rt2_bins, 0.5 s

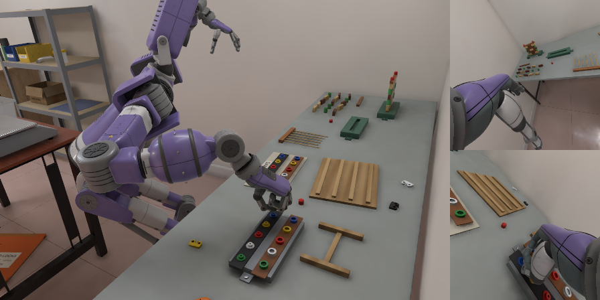R 385 -513 34, 0 0 -100, 97 -25 0, 0, tips 14 41 106, 19 50 107, 7 45 63, -10 43 56. L 391 349 309, 0 0 -100, -100 0 0, 96, tips 15 12 123, 21 -106 124, 4 -106 125, -13 -107 122. Camera 202 -1178 541, 9 90 -43, 99 -13 -6

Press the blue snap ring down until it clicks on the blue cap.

0 142 117 130 128 128 128 255 127 122 131 127 134 131 128 127 131 128 127 131 128 128 128 128 128 128 0 128 128 128 128 128 128 128 128 128 128 128 128
